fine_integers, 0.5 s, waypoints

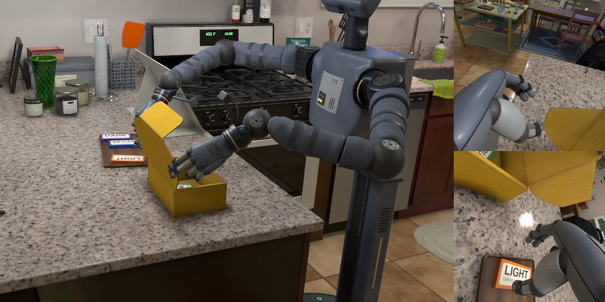R 657 -236 88, 31 -15 -94, 55 83 5, 68, tips 15 5 125, 24 88 126, 6 88 126, -10 40 66, -21 38 59. L 682 250 189, 39 -59 -71, -83 -55 0, 43, tips 15 -18 124, 24 -75 126, 6 -76 125, -10 -40 66, -21 -39 60. Base. Camera 1085 1506 735, -36 -86 -35, -93 36 6
65725,-23608,8786,8224,26706,-777,6770,1488,529,12455,2406,8753,12586,630,8845,12597,-988,4014,6577,-2140,3848,5920,68189,24992,18881,22988,-12338,9557,4255,1510,-1810,12435,2375,-7549,12554,628,-7579,12523,-1012,-4044,6632,-2147,-3904,5962,0,0,0

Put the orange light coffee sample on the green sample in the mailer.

70057,-27292,5524,4410,27520,-84,6741,1475,541,12456,2404,8770,12585,626,8831,12595,-993,4004,6573,-2071,3865,5887,68196,24948,18883,22990,-12341,9556,4266,1503,-1793,12435,2373,-7570,12557,625,-7599,12528,-1016,-4054,6648,-2074,-3908,5957,3,0,0
